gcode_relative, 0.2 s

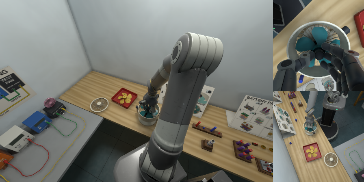R 422 -204 155, 5 0 -100, 100 -3 5, 24, tips 0 -22 175, 30 17 176, 0 25 178, -30 17 176. Base. Head -27 46. Camera 12 120 890, 62 -31 -72, -45 -89 0

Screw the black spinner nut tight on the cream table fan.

G91 G1 X-0.3 Y1.2 Z-0.8 A0.1 B0.1 C-22.1 S9.6
M100 (middle) 0.0 -1.3 -0.3
